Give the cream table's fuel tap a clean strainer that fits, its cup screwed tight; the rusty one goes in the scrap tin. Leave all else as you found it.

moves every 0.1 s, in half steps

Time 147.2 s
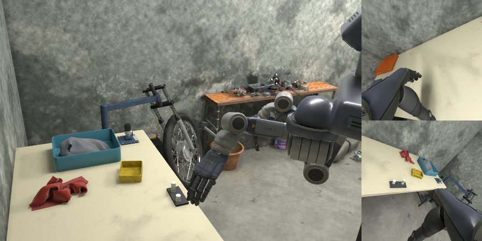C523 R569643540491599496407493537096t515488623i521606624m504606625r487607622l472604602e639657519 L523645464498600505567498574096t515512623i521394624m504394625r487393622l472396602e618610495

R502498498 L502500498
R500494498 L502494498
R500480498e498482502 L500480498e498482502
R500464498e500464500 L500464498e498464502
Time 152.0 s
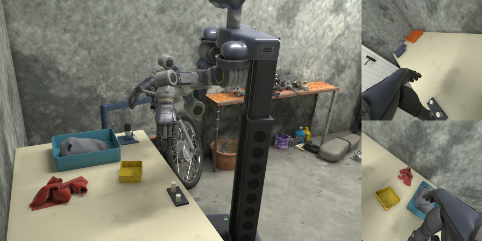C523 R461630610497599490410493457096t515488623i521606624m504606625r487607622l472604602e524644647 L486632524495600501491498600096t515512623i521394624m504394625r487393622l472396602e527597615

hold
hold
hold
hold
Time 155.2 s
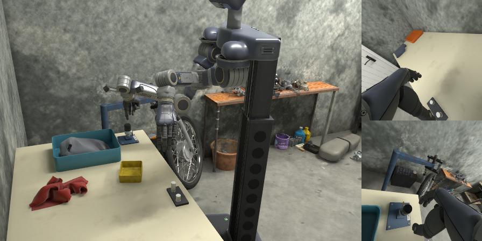C523 R436659650500600500521500598051t515514624i524580625m506580625r490540566l479539559e506634632 L486632524495600502491498600096t515512623i521394624m504394625r487393622l472396602e527597615

R483530531498556500500e450462484
R487522526500542500500e458466487
R491514516500528500500e472472487
R498506506500514500500e484484491
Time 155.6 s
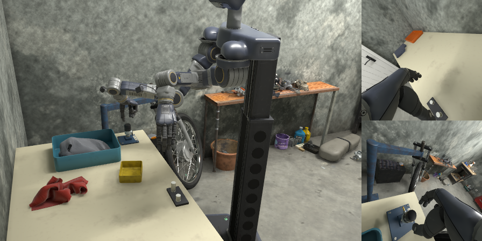C523 R433664654501600500548500588051t515514624i524580625m506580625r490540566l479539559e498626629 L486632524495600502491498600096t515512623i521394624m504394625r487393622l472396602e527597615

hold
hold
hold
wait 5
R504498500
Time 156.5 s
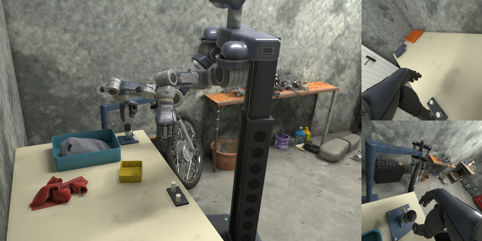C523 R433664654501600500549500587051t515514624i524580625m506580625r490540566l479539559e497626628 L486632524495600502491498600096t515512623i521394624m504394625r487393622l472396602e527597615

hold
hold
R502500498500502502500
R502506500500508502500
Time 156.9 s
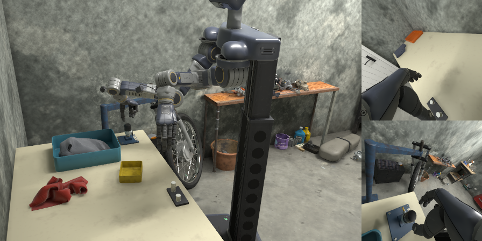C523 R434664654500600500549500587051t515514624i524580625m506580625r490540566l479539559e497626628 L486632524495600502491498600096t515512623i521394624m504394625r487393622l472396602e527597615

R502516500500516500500
R500526500500524500500
R500532502500530500500
R500534500500530500500
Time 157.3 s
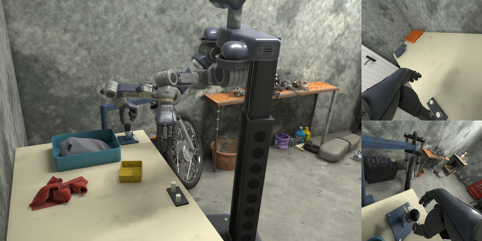C523 R433670655500600500563500577051t515514624i524580625m506580625r490540566l479539559e494623629 L486632524495600502491498600096t515512623i521394624m504394625r487393622l472396602e527597615

R502532500500528500500
R502524500500520500500
R502516500500514502500
hold
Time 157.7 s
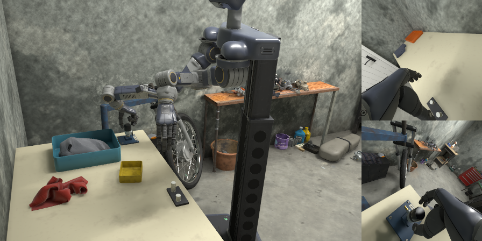C523 R433676655500600501575500566051t515514624i524580625m506580625r490540566l479539559e490620630 L486632524495600502491498600096t515512623i521394624m504394625r487393622l472396602e527597615

R504500500498502500500
hold
hold
Rt500505500i500496500m500496500
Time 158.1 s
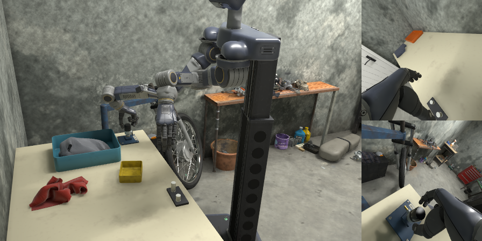C523 R433676655500600500576500565051t515514624i524580625m506580625r490540566l479539559e490620630 L486632524495600502491498600096t515512623i521394624m504394625r487393622l472396602e527597615

Rt500513500i500488500m500488500
Ri500488500m500488500
Rt500511500i500487500m500487500
Rt500502499i500500499m500500499
